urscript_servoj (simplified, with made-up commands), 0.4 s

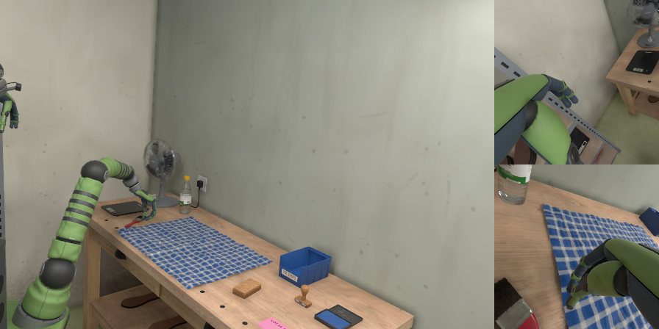R joints -14 24 -33 83 -43 71 96, 607 -525 50, 1 4 -100, -14 -99 -4, 4, tips 15 36 146, 23 56 144, 6 54 144. L joints -89 28 -60 34 -12 109 24, 361 20 508, 0 0 -100, -100 0 0, 118, tips 15 27 141, 23 -110 144, 6 -110 144. Torso joints 216. Camera -1447 -578 816, 95 -21 -21, -19 -98 10
right: servoj([-0.2487, 0.4231, -0.5847, 1.4445, -0.7511, 1.2366, 1.6792])
right: rq_move(247)
right: set_thumb([0.015, 0.036, 0.146])
right: set_index([0.023, 0.056, 0.144])
right: set_middle([0.006, 0.054, 0.144])
left: servoj([-1.5587, 0.4829, -1.0532, 0.5957, -0.2153, 1.9047, 0.4129])
left: rq_move(0)
left: set_thumb([0.015, 0.027, 0.141])
left: set_index([0.023, -0.110, 0.144])
left: set_middle([0.006, -0.110, 0.144])
set_torso([0.216])

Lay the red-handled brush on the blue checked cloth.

right: servoj([-0.2433, 0.4583, -0.5840, 1.3979, -0.7255, 1.2709, 1.6976])
right: rq_move(200)
right: set_thumb([0.015, 0.019, 0.147])
right: set_index([0.023, 0.063, 0.144])
right: set_middle([0.006, 0.063, 0.144])
left: servoj([-1.5602, 0.4824, -1.0536, 0.5966, -0.2160, 1.9040, 0.4135])
